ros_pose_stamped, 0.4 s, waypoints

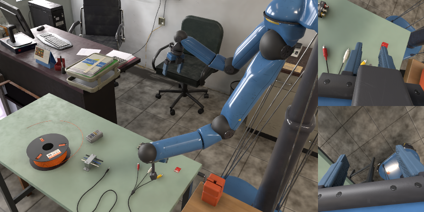R 588 -205 1050, 16 2 -99, -60 -79 -11, 94. L 430 346 921, -3 -69 -72, -100 -4 8, 36. Base. Camera 134 1196 1852, 29 -76 -58, -93 -37 3
right_pose: {position: {x: 0.5875, y: -0.2053, z: 1.0502}, orientation: {x: -0.943, y: 0.321, z: -0.074, w: 0.035}}
right_gripper: {position: 0.0940}
left_pose: {position: {x: 0.4298, y: 0.3462, z: 0.9209}, orientation: {x: 0.679, y: -0.632, z: 0.244, w: 0.284}}
left_gripper: {position: 0.0357}
base: {forward: 0.0000, left: 0.0000, turn_left: 0.000}

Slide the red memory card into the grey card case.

right_pose: {position: {x: 0.5874, y: -0.2054, z: 1.0502}, orientation: {x: -0.943, y: 0.321, z: -0.074, w: 0.036}}
left_pose: {position: {x: 0.3635, y: 0.3056, z: 0.8532}, orientation: {x: 0.593, y: -0.687, z: 0.274, w: 0.318}}
